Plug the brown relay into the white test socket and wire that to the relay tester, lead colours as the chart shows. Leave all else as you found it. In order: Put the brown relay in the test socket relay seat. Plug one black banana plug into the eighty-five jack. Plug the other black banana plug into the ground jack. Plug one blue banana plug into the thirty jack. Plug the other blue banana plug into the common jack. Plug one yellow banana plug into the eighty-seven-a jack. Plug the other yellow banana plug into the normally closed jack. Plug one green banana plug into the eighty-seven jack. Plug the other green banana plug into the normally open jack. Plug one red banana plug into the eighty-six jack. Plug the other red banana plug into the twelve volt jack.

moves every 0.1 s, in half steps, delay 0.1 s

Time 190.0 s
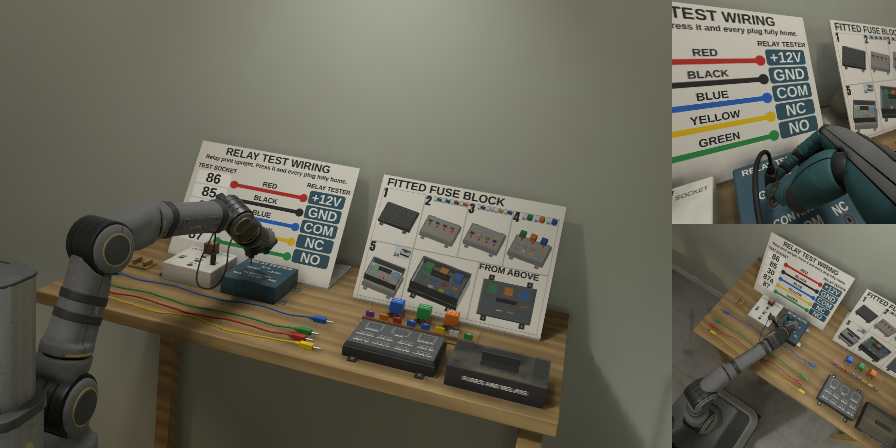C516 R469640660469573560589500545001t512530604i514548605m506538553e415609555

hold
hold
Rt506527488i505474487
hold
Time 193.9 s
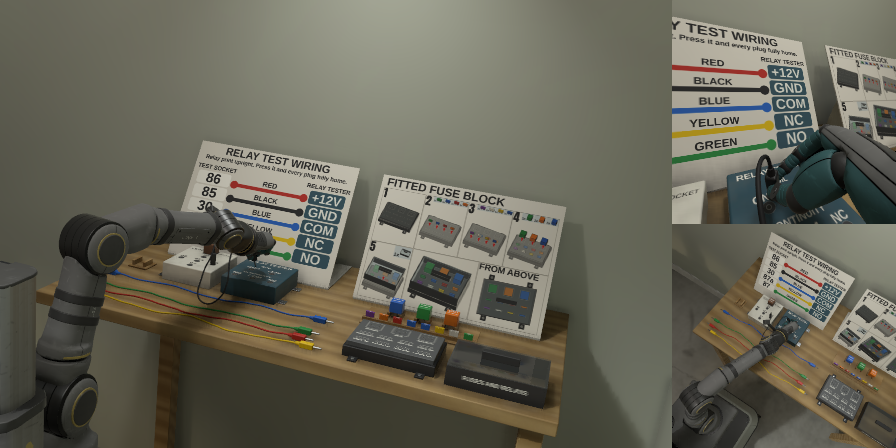C516 R470642660480571567588482545000t509530604i513548605m506538553e413608551

hold
hold
Rt508526488
hold
hold
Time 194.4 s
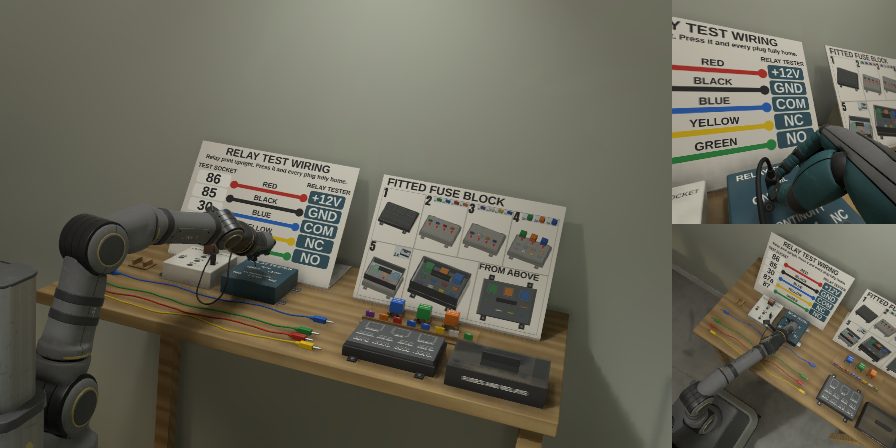C516 R470642660480571567588482545000t509530604i513547605m506538553e413608551

hold
hold
Rt508526488i505474486
hold
hold
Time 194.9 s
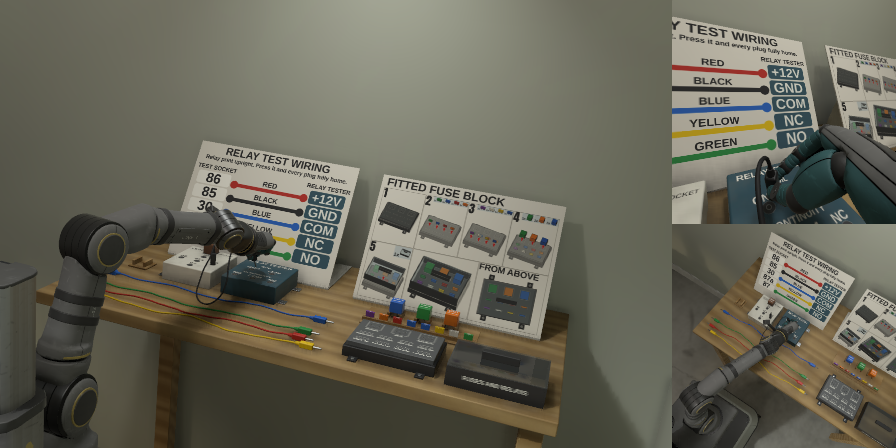C516 R470642660480571567588482545000t510530604i514547605m506538553e413608551

hold
R501498502496500509500t508525489i504476488
R501498502489500518500t508522491i504478490
R501496502485500525500t507520492i503480491
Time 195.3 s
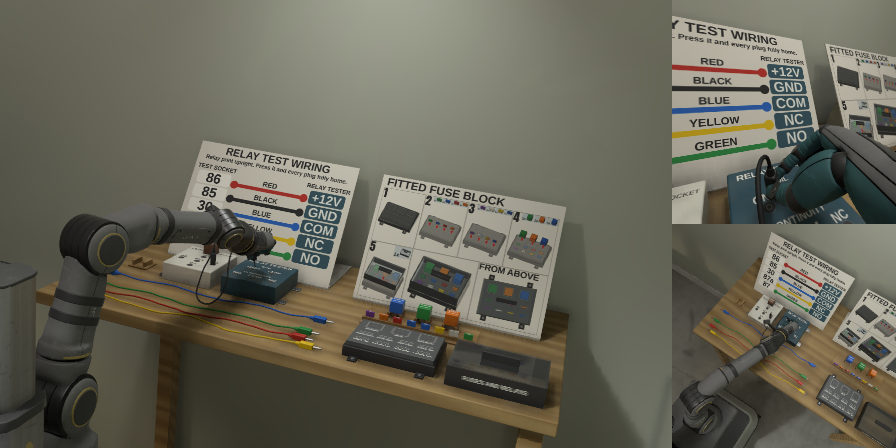C516 R470642660478572566588485545000t511530604i514548605m506538553e413608551

R501496502485500525500t506519493i504481492
Rt503518493i504482492
R502498500494500509500t501517494i503483493
hold
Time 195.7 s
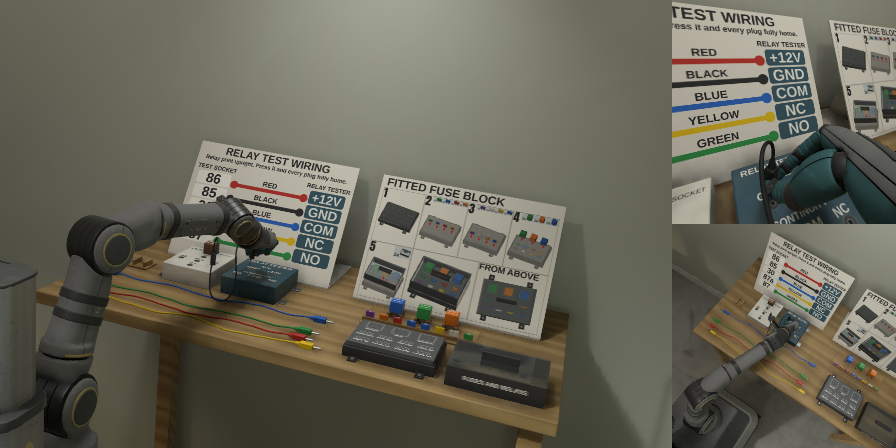C516 R470641660469573561589499546001t517530604i513548606m506538553e415609555

Rt499516494
Ri503484493
hold
hold
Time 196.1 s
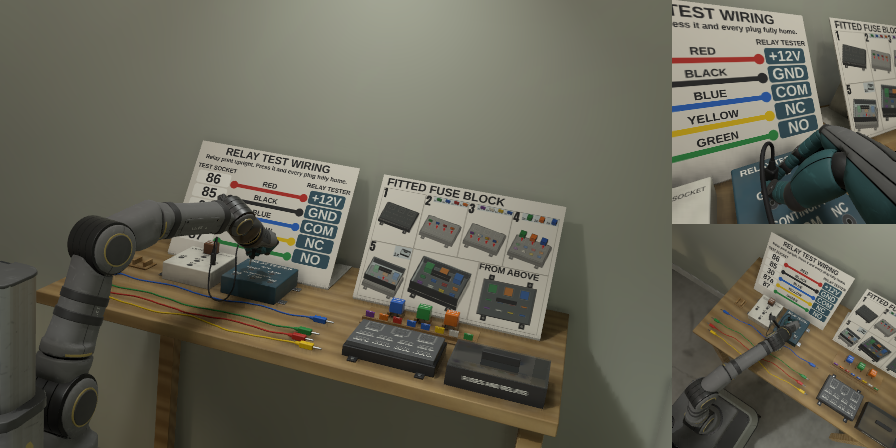C516 R470641660469573560589501546001t516529605i513548606m506538553e415609555

hold
Rt499515495
hold
hold
hold
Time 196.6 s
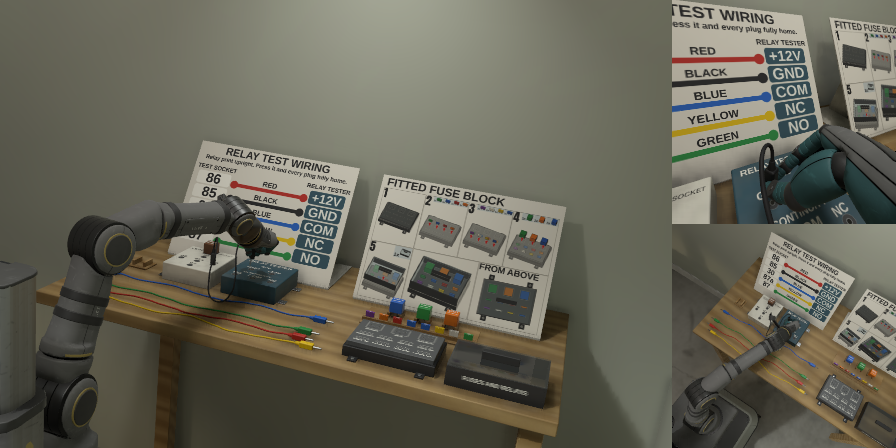C516 R470641660469573560589501546001t515529605i513548605m506538553e415609555

Ri503484494
hold
hold
Ri501484493
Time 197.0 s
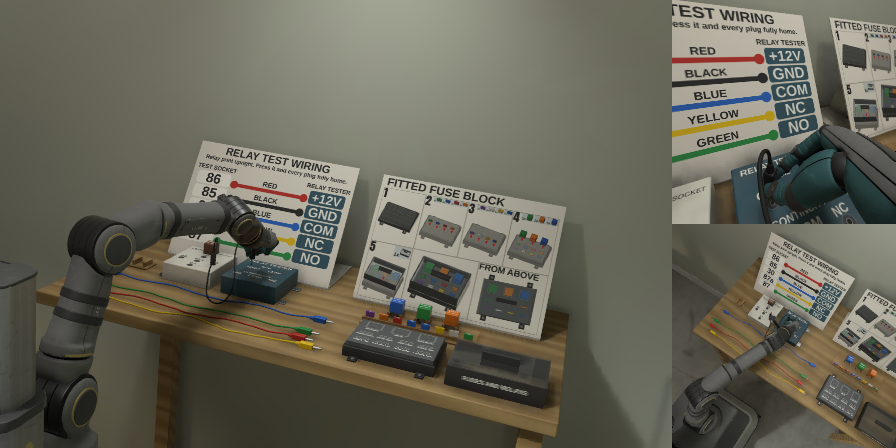C516 R470641660469573560589501546001t513529605i515548606m506538553e415609555

hold
hold
hold
Rt505516494
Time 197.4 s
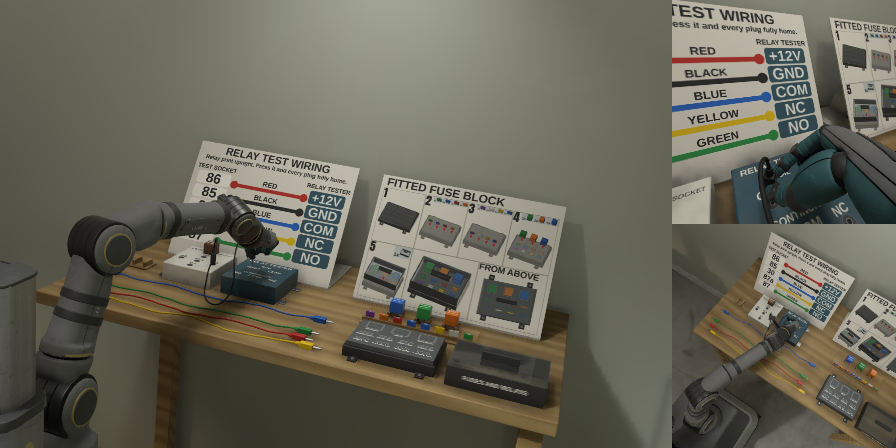C516 R470641660469573560589501546001t511529605i517547606m506538553e415609555

hold
hold
hold
hold
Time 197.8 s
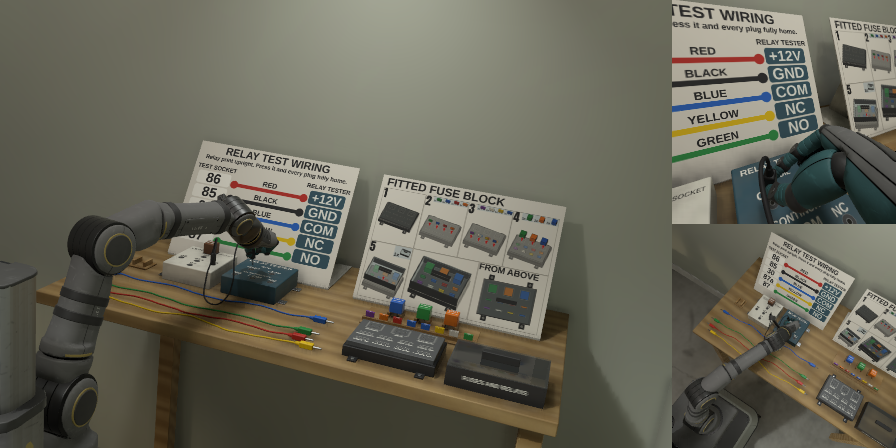C516 R470641660469573560589501546001t512529604i517547606m506538553e415609555

Rt506516494
hold
hold
hold
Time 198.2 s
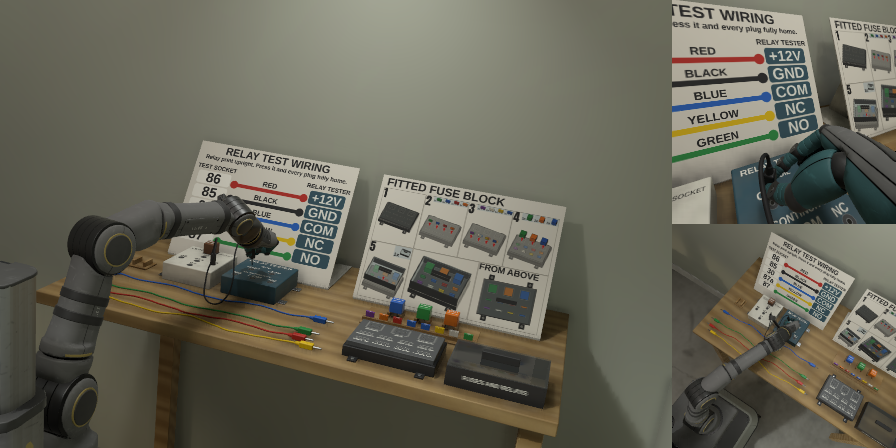C516 R470641660469573560589501546001t514529605i517548606m506538553e415609555

hold
hold
hold
hold
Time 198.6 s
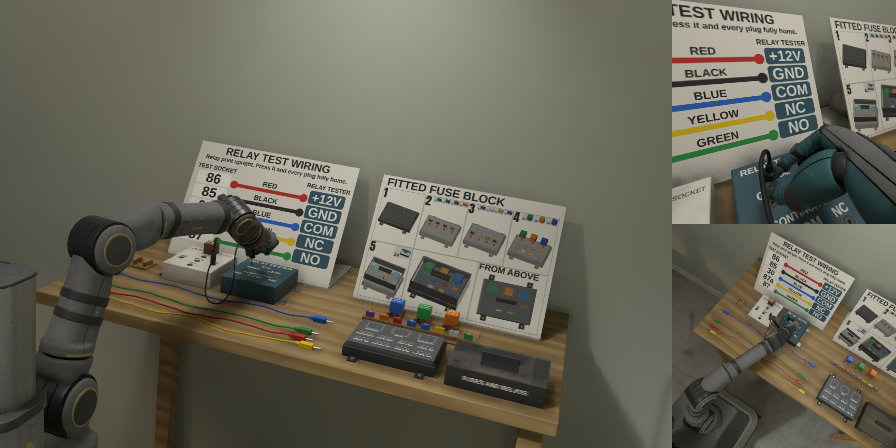C516 R470641660469573560589501546001t515529605i517548606m506538553e415609555

hold
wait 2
R502504499498500500500
R505508497494500500500
R505510497
